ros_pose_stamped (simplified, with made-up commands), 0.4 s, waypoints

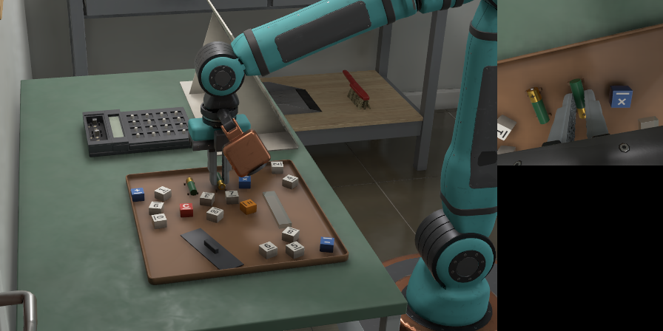R 569 -27 25, 0 0 -100, -100 -4 0, 13. Base. Camera 821 1364 791, -19 -86 -46, -98 21 2
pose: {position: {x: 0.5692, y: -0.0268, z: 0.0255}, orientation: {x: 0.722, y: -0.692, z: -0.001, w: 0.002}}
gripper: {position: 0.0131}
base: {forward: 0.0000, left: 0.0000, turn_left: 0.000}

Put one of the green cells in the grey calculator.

pose: {position: {x: 0.5800, y: -0.0407, z: 0.0576}, orientation: {x: 0.684, y: -0.730, z: 0.001, w: 0.000}}
gripper: {position: 0.0002}
